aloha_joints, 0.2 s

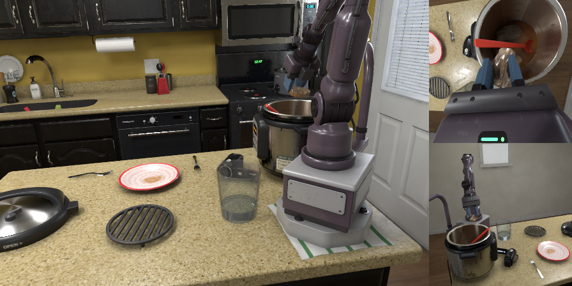R joints 53 -23 0 143 16 29 154, 185 -205 1236, 42 -33 -85, -62 -78 0, 30. Camera -214 749 1420, 57 -75 -35, -80 -59 -4
[0.922, -0.400, -0.003, 2.497, 0.274, 0.515, 2.689, 0.32]

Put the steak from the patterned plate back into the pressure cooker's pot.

[0.927, -0.395, -0.084, 2.492, 0.271, 0.526, 2.616, 0.31]
